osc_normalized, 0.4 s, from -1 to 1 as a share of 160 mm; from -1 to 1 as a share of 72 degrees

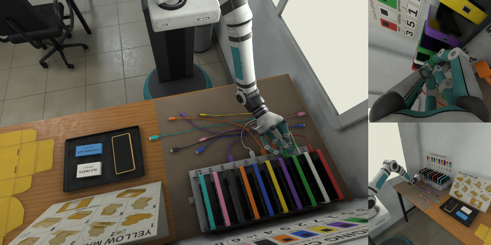R 826 294 926, 94 32 -9, -24 47 -85, 0, tips 0 -3 149, 24 -9 141, 9 1 150, 2 8 150, -7 3 150. Base. Camera 928 -99 1599, -38 6 -92, 20 98 -2

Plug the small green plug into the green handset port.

[0.007, 0.000, -0.007, 0.000, 0.000, 0.000, 0.52, 0.000, 0.000, 0.000, 0.000, 0.000, 0.000, 0.000, 0.000, 0.000, 0.000, 0.000, 0.000, 0.000, 0.000, 0.000, 0.000, 0.000, 0.000]
